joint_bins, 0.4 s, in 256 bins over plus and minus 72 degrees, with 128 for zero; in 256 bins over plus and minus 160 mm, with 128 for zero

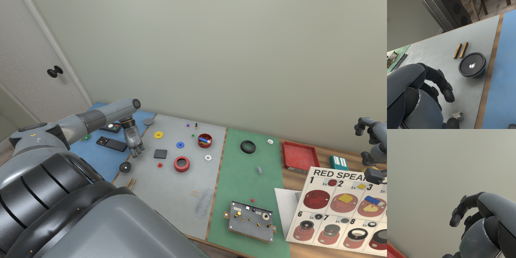R joints 31 77 -41 132 17 -48 59, 592 -180 1164, 49 0 -87, 82 34 46, 26, tips 17 17 108, 27 75 109, 6 44 74, -13 40 67. L joints -1 69 -15 74 103 -93 -130, 320 539 846, -1 -1 -100, 43 90 -1, 12, tips 18 -27 107, 26 -67 109, 6 -44 75, -13 -40 66. Torso joints 762. Base. Camera 115 46 1515, 55 38 -74, 57 -82 0

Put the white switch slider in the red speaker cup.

128 128 128 128 128 128 128 70 128 128 128 128 128 128 128 128 128 128 128 128 133 123 125 122 124 128 126 33 128 128 128 128 128 128 128 128 128 128 128 128 128 128 128 128
